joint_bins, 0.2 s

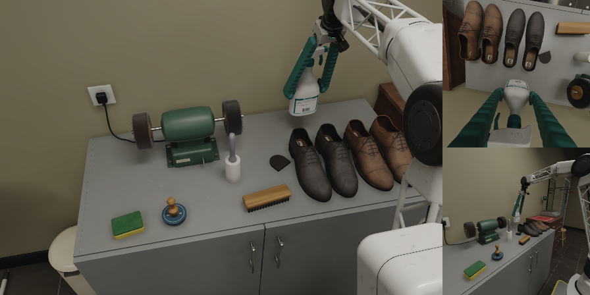R joints 4 13 84 2 65 -8, 907 -53 206, 32 0 -95, -6 100 -2, 101. Torso joints 185. Camera -68 399 970, 69 -9 -71, -17 -98 -4

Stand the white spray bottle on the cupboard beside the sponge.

119 126 118 127 139 132 122 128
